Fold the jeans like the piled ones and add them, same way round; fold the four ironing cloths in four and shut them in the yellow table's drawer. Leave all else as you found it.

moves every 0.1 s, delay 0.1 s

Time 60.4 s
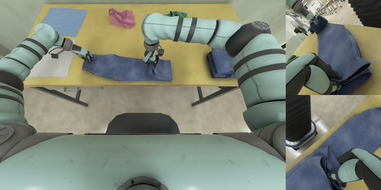C572 R514612330563578500422563500000t512542603i515554605m503552605e573554309 L414626348506600500400506500000t509471604i518463604m503460605e385569280 E500563

R485516499
R486515499
R488513500
R493507500
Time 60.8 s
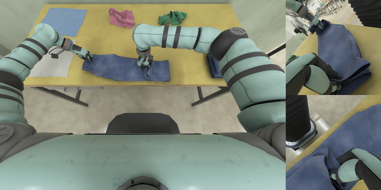C572 R507619330565576500424565500000t512542603i515554605m503552605e564559310 L414626348506600500400506500000t509471604i518463604m503460605e385569280 E500563

hold
R500499499
hold
Rt505528482
Rt504517490i502486495m501494497
Rt502494499i502498499m501503499
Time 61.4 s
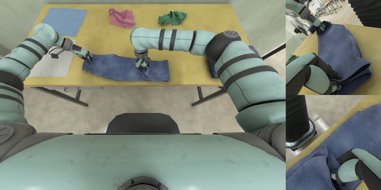C572 R505622330564577500423564500000t512542603i515554605m503552605e562560309 L414626348506600500400506500000t509471604i518463604m503460605e385569280 E500563

Rt501478501i502506500m501509500
Rt500475501i500508501m500510501
Rt499476501i500509501m500508501
Rt499489501i500504501m500503501
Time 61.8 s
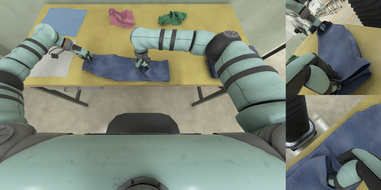C572 R505622330564577500423564500020t513526604i518558605m503559605e562560309 L414626348506600500400506500000t509471604i518463604m503460605e385569280 E500563

Rt500498500
hold
R500499499500500503500i500499500m500499500
R499500499500500506500
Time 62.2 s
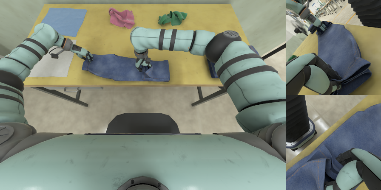C572 R505622330564577500423564500033t513516604i518562606m503562606e562560309 L414626348506600500400506500000t509471604i518463604m503460605e385569280 E500563

R498500500500500508500
R497500500500500509500
R496500500500500510500
R495500499500500510500
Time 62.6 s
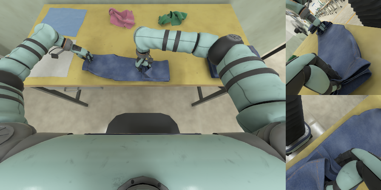C572 R504622330555583500417555500032t513517604i518562606m503562606e567563308 L414626348506600500400506500000t509471604i518463604m503460605e385569280 E500563

R495500499500500511500
R494500500501500511500
R493500499500500511500
R492500499500500512500
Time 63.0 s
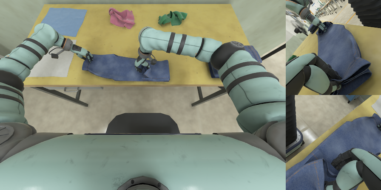C572 R501623331541591501409541500032t513517604i518562606m503562606e571568306 L414626348506600500400506500000t509471604i518463604m503460605e385569280 E500563

R491500500500500512500
R491500500500500511500e504516492
R491500499500500510500
R490499499500500508500
